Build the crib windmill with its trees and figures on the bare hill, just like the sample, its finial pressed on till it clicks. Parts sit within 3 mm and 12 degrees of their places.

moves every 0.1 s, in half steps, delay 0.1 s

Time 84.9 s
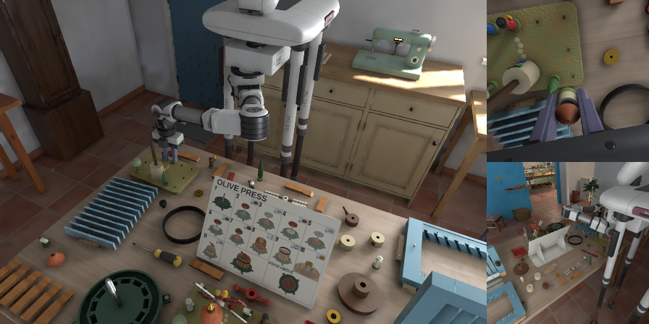C540 R431700502500600500590500456025e505627453

R470500635502540500500
R464502634502538500500
R461502632502538500500
R459506630500538500500
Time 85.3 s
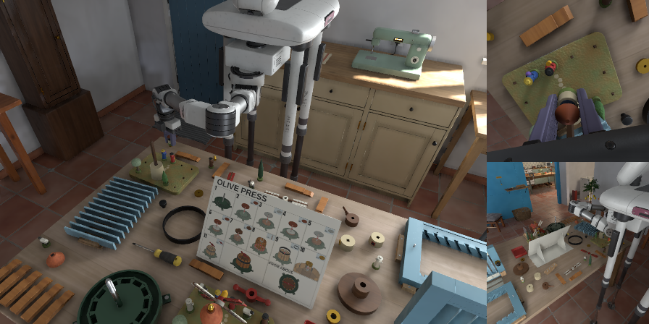C540 R424701529500600500574500433025e478627458

R459510628500538500500
R461518626502536500500
R462524616502534500500
R473534587502526500500
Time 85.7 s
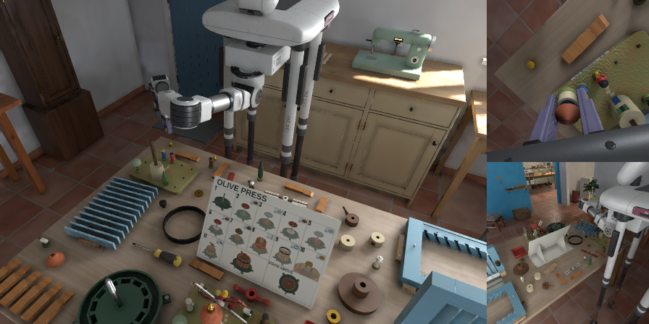C540 R416704555500600500555500416025e450629473

R485538554500516500500
R492526523
R497510506
hold
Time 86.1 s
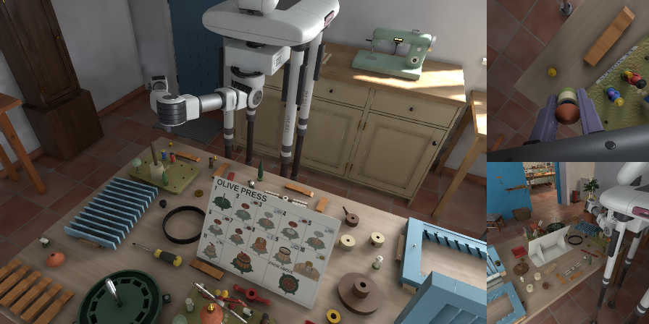C540 R414709562500600500549499413025e443632479

hold
hold
B499500503
B498501512
B496501525
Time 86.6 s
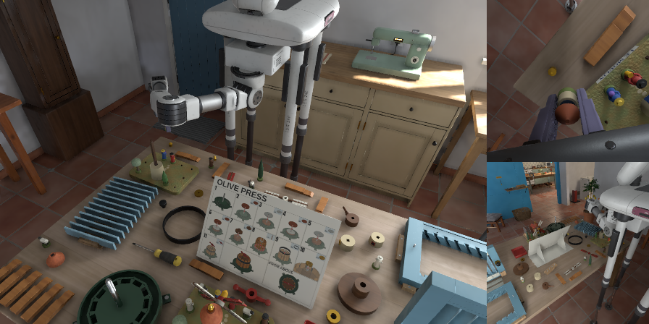C540 R414709561500600500549500413025e445632478

B494501539
B492501552
B491502562
B490502570
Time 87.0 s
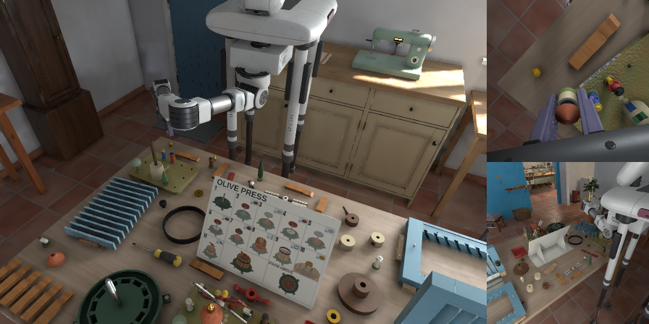C540 R420709550500600500559500419025e463632469

B489502575
B488501578
B488501578
B489501575
